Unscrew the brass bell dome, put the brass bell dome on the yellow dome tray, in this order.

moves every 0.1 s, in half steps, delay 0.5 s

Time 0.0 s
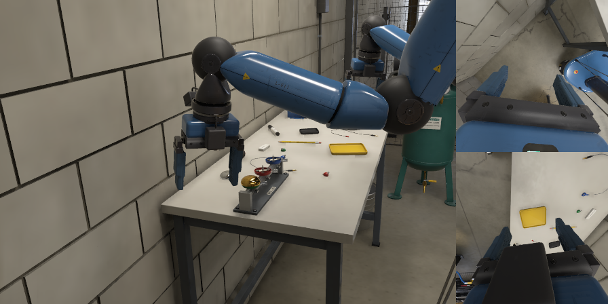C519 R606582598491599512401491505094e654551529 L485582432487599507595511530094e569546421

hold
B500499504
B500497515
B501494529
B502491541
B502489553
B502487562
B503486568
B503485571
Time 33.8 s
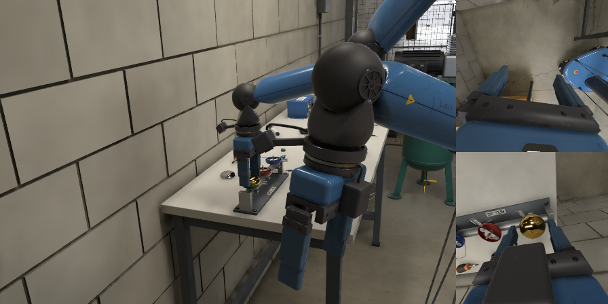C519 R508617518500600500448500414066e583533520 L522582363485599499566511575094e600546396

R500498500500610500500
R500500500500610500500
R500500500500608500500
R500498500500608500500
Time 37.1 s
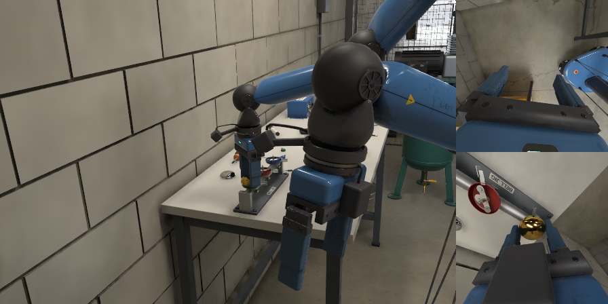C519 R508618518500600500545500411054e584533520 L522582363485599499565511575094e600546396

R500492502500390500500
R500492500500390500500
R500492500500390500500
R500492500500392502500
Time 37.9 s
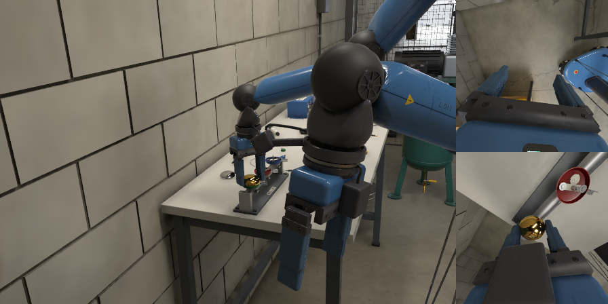C519 R508618518500600500584500554054e584533520 L522582363485599499565511575094e600546396

R500494500500390502500
R500494500500390500500
R500494502500390500500
R500494502500390502500
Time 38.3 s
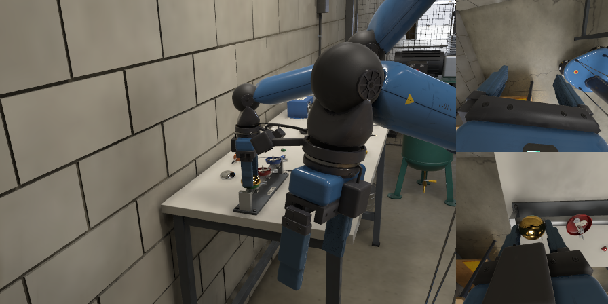C519 R508618518501600499516500599054e584533520 L522582363485599499565511575094e600546396

R500494500500390502500
R500494500502390500500
R500494500502390500500
R500494502500390500500
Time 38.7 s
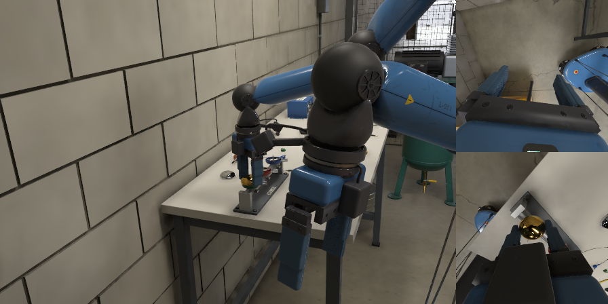C519 R508617518501600500437501578054e584533520 L522582363485599499566511575094e600546396

R500494502500392500500
R500494502500392502500
R500494500500390502500
R500494500500390500500
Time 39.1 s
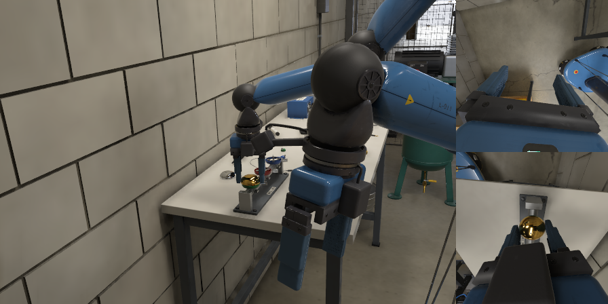C519 R508617518501600500400501505054e584533520 L522582363485599499566511575094e600546396

R500494500500398500500
R500494502500436500500
hold
hold
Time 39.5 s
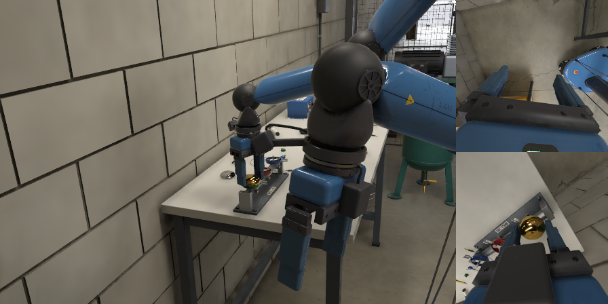C519 R508617518500600500429500430054e584533520 L522582363485599499565511575094e600546396

hold
R500494500500500502512
hold
hold
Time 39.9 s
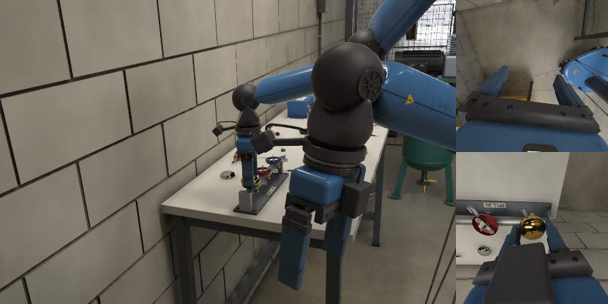C519 R508617518501600500481500402054e584533520 L522582363485599499565511575094e600546396

hold
hold
hold
R502502500500508498500
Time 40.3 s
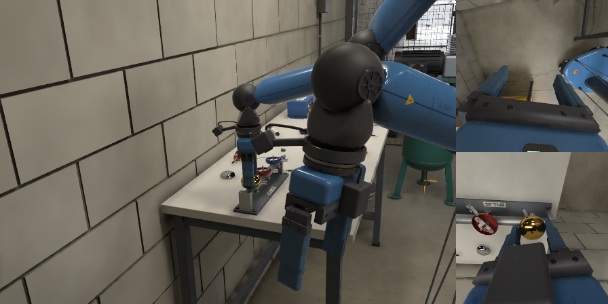C519 R508617518500600500482500402054e584533520 L522582363485599499566511575094e600546396

R502502500500546498500
R502502500500588500500
R502502500500606500500
R500502500500608500500
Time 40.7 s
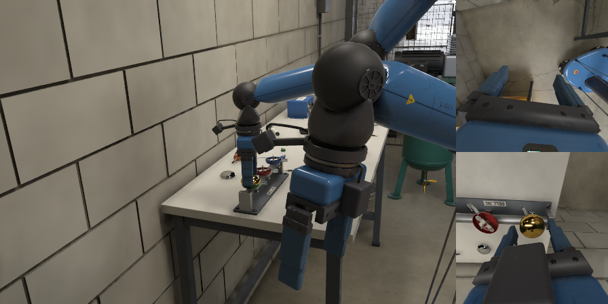C519 R508616518500600500481500402066e584533520 L522582363485599499565511575094e600546396

R500500500500610500500
R500500500500610500500
R500500500500610500500
R500500500500608500500
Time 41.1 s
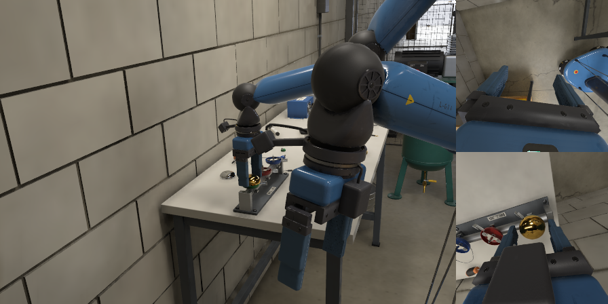C519 R508617518500600500440500420066e584533520 L522582363485599499566511575094e600546396

R502500500500608500500
R502500500500610500500
R500498500500610500500
R500498500500608500500
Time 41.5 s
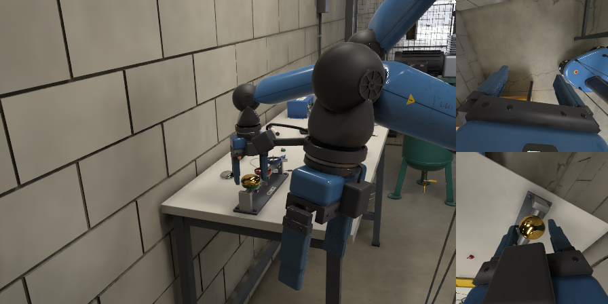C519 R508617518500600500400500491066e583533520 L522582363485599499565511575094e600546396

R500500500500608500500
R500500500500610500500
R500498500500608500500
R500498500500608500500
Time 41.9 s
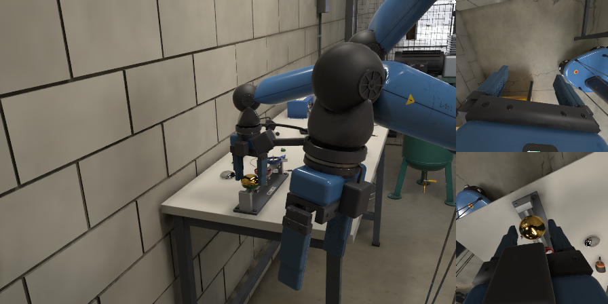C519 R508618518500600500426500568066e584533520 L522582363485599499565511575094e600546396

R502500500500610500500
R500500500500610500500
R500500500500608500500
R500498500500610500500
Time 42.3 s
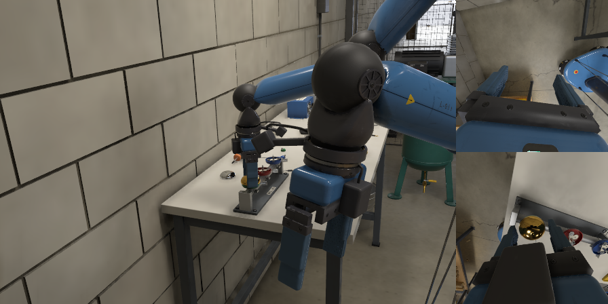C519 R508617518500600500500500600066e584533520 L522582363485599499565511575094e600546396

R500498500500610500500
R500500500500608502500
R500500500500608502500
R502500500500610500500
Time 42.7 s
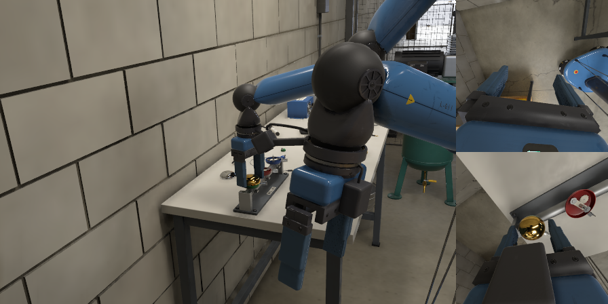C519 R508617518500600500574500567066e584533520 L522582363485599499565511575094e600546396

R500498500500610500500
R500498500500608500500
R500500500500608500500
R502500500500602500474
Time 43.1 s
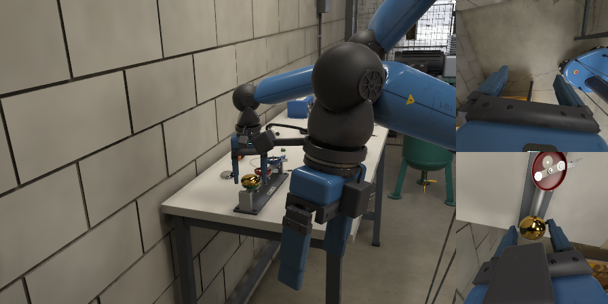C519 R508618518500600500600500490066e584533520 L522582363485599499565511575094e600546396

R502500500500564502500
R500500500500526502500
R500498500500506500500
hold
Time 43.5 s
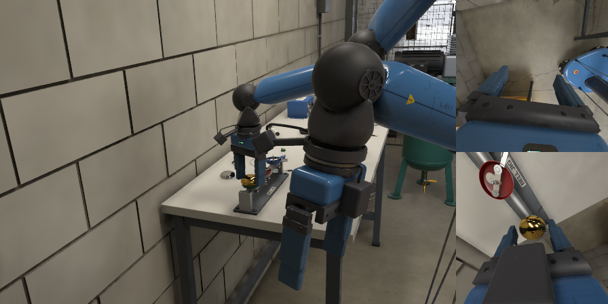C519 R508617518500600500559500420066e584533520 L522582363485599499565511575094e600546396

hold
hold
hold
hold
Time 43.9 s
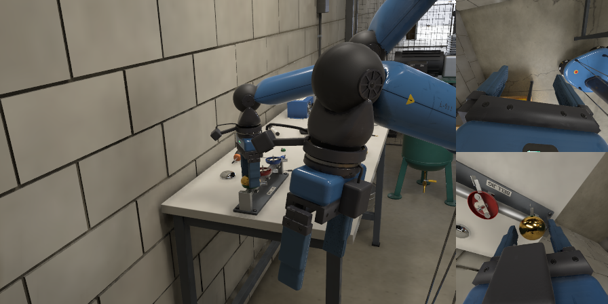C519 R508617518500600500523500403062e584533520 L522582363485599499565511575094e600546396

R500498500500456500500
R500498500500414500500
R500496500500400500500
R500496500500398500500
R500494500500398500500
R500494500500398500500
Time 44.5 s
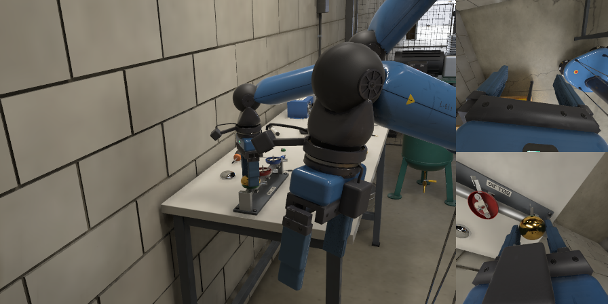C519 R508617518500600500523500403054e584533520 L522582363485599499565511575094e600546396

R500492500500398500500
R500492500500398500500
R500492500500398500500
R500492500500398500500
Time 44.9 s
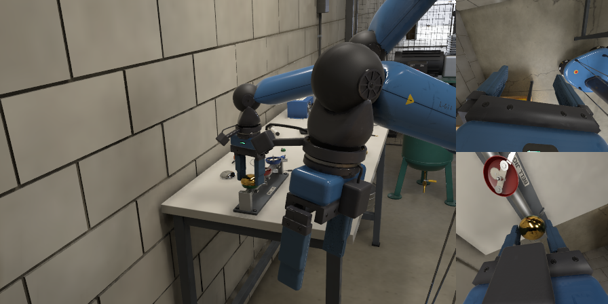C519 R508617518500600500581500441054e584533520 L522582363485599499566511575094e600546396

R500492500500398500500
R500492500500398500500
R500492500500398500500
R502498500500404500500
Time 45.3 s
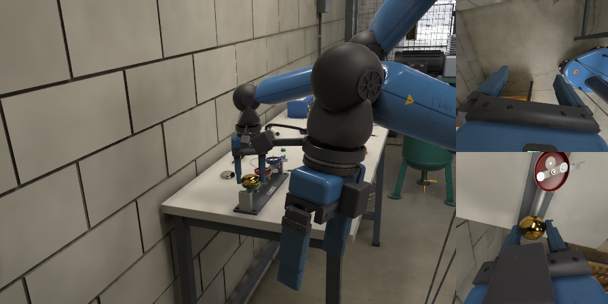C519 R508617518500600500599500515054e584533520 L522582363485599499565511575094e600546396

R504502500500440500500
hold
hold
hold
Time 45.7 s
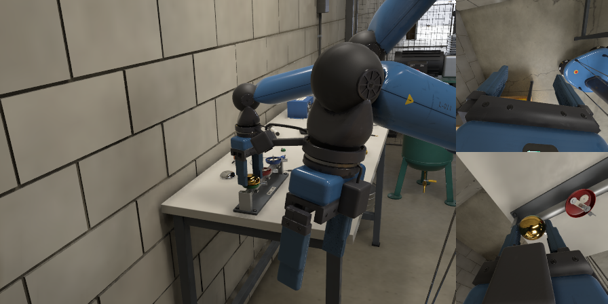C519 R508617518500600500560500580054e584533520 L522582363485599499566511575094e600546396

hold
hold
hold
hold
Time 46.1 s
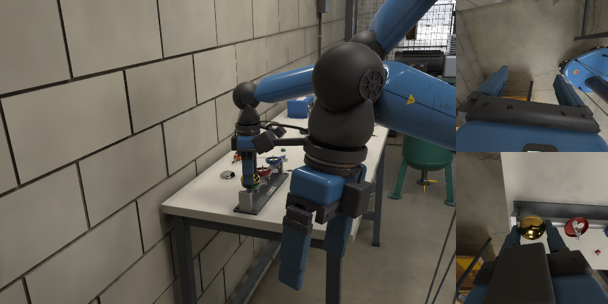C519 R508616518500600499518501598054e584533520 L522582363485599499565511575094e600546396

hold
R502478500
R504456502
R512444514502502508500
R521438527502506516500
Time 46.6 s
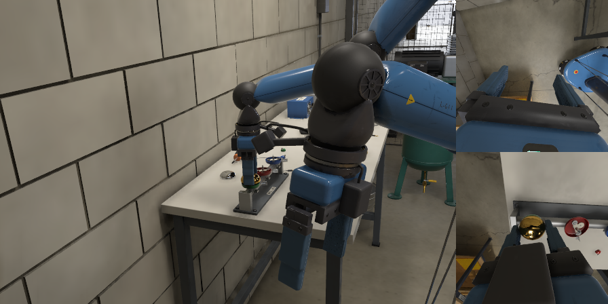C519 R508616518500600500518500598054e584533520 L522582363485599499565511575094e600546396

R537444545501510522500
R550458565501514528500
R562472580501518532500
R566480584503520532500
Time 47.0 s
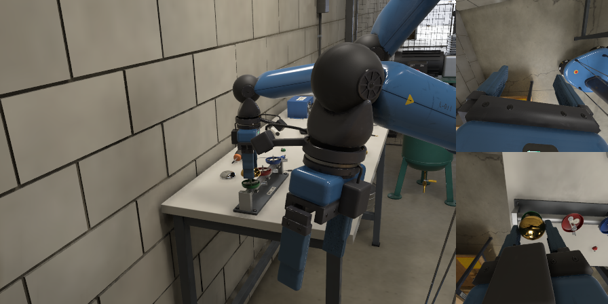C519 R508610519499600500518501598054e587535520 L522582363485599499565511575094e600546396

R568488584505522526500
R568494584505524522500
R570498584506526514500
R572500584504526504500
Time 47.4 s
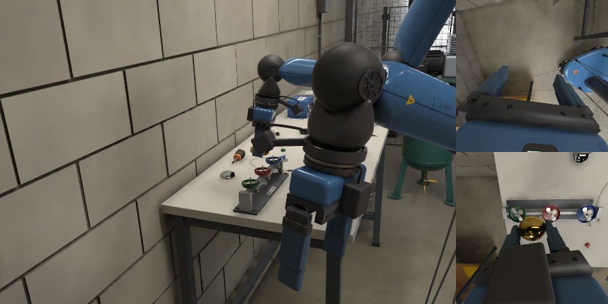C519 R517599530480598501526504596054e605547523 L522582363485599499566511575094e600546396

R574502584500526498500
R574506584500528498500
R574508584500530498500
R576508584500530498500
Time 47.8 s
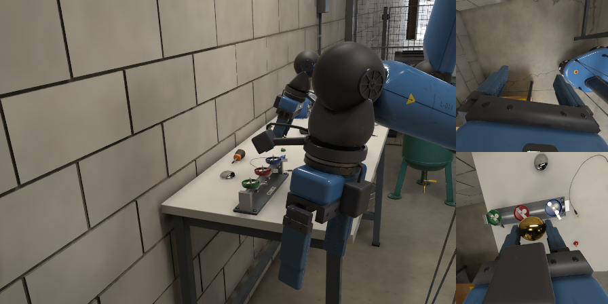C519 R532597549463592509541508591054e628554524 L522582363485599499565511575094e600546396

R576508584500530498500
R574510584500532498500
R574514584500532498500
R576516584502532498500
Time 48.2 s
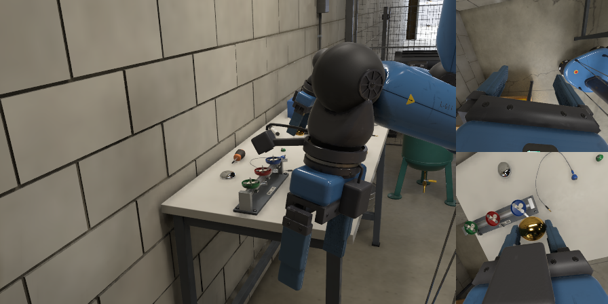C519 R548598567465592516559508580054e639555523 L522582363485599499565511575094e600546396

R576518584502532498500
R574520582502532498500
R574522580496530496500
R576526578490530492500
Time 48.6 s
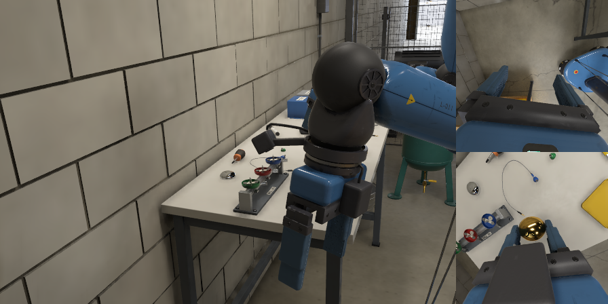C519 R564599586470593523576508564054e642555522 L522582363485599499565511575094e600546396

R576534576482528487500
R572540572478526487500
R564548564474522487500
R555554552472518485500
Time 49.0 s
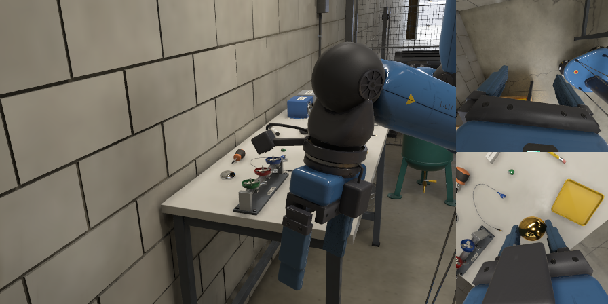C519 R580604604477593530589507545054e642555522 L522582363485599499565511575094e600546396

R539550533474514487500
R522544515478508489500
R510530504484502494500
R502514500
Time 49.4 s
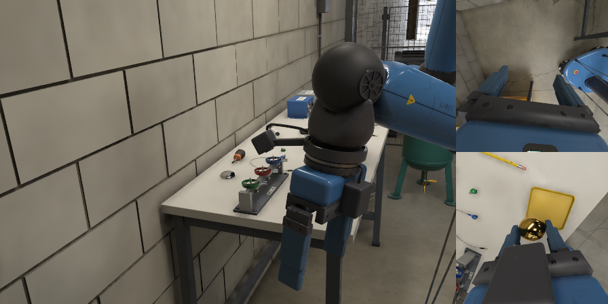C519 R596612620490598519597505525054e637554534 L522582363485599499565511575094e600546396

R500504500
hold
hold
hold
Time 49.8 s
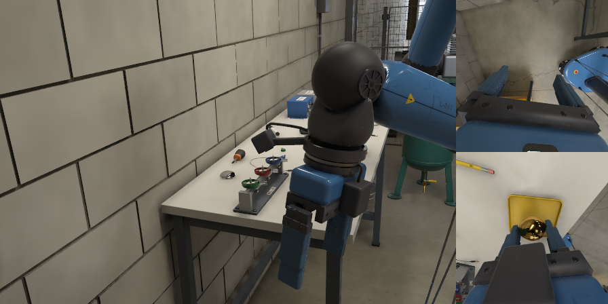C519 R603623626500600501599500516054e632549551 L522582363485599499565511575094e600546396

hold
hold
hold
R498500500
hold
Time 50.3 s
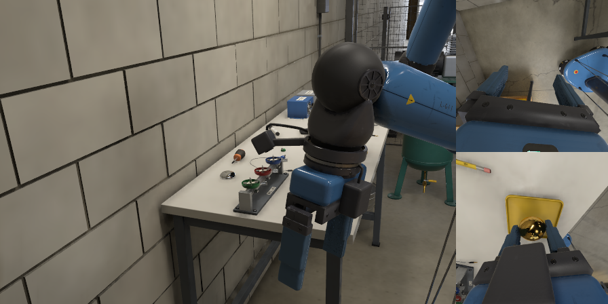C519 R603624626500600500599500517054e631548553 L522582363485599499565511575094e600546396

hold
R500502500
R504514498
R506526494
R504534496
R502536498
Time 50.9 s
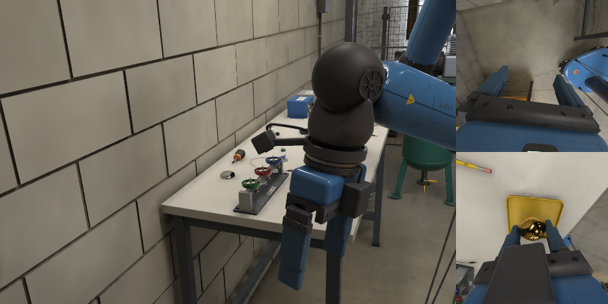C519 R603624626500600500599500517054e631548553 L522582363485599499565511575094e600546396

R500530500
R500524500
R500514500
R500508500
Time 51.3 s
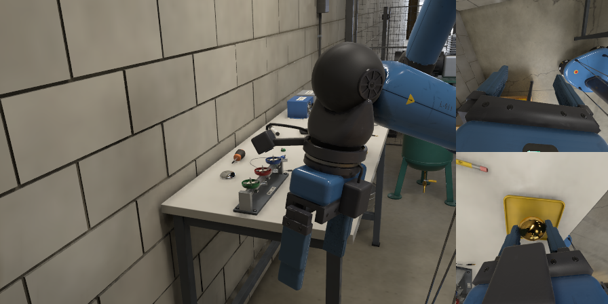C519 R604627626500600500599500517054e631548553 L522582363485599499565511575094e600546396

hold
hold
hold
hold
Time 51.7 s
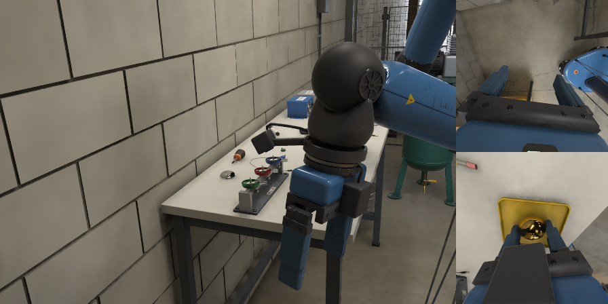C519 R604634625500600500599500517054e630547555 L522582363485599499565511575094e600546396

R502500500500500500512
hold
hold
hold
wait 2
